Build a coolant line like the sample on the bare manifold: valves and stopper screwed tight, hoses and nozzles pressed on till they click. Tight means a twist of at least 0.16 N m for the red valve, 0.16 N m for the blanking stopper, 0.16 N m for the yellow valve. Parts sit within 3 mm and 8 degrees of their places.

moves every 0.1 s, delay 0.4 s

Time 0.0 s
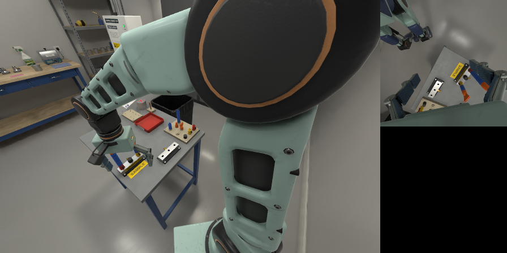C541 R441610317499600500401499486138e513505280

hold
B501499503
B503495509
B507490518
B510485528
B513482537
B516478545
B519474552
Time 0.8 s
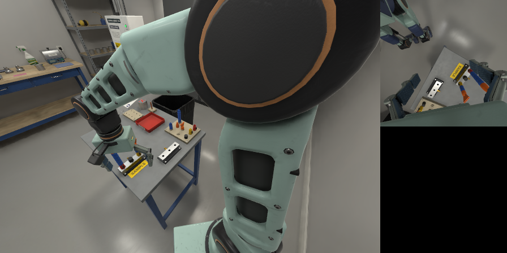C541 R442610317500600500401500486138e513505279

B522470558
B524468564
B526467568
B527466571
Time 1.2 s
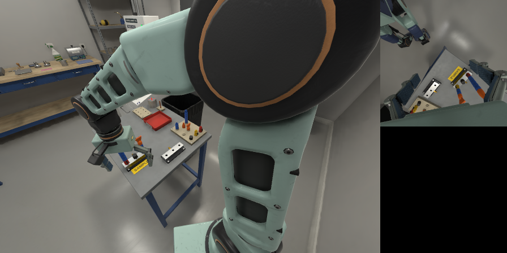C541 R441610317500600500401500486138e512505279

B527465571
B527465572
B527465571
B526466568
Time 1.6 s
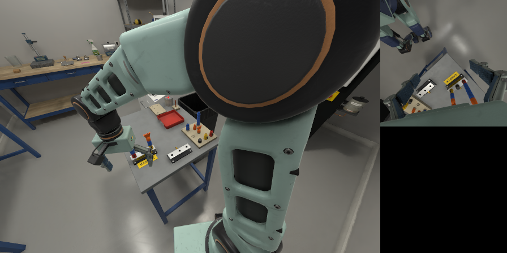C541 R441610317500600500401500486138e512505279

B524468565
B523470561
B520473555
B518476549
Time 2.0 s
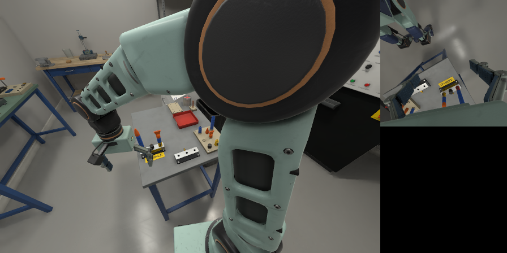C541 R441610317500600500401500486138e512505279

B515479541
B512484533
B508488524
B505493514
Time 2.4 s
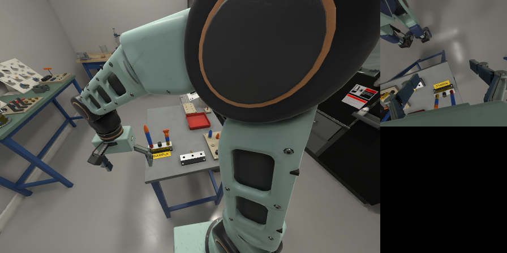C541 R441610317500600500401500486138e512505279

hold
hold
hold
hold
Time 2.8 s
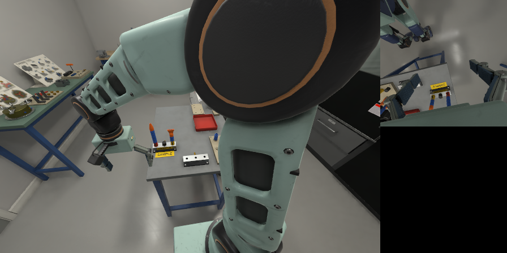C541 R441610317499600500401499486138e513505280

hold
hold
R510500505
R522500512500500499500
R534499519
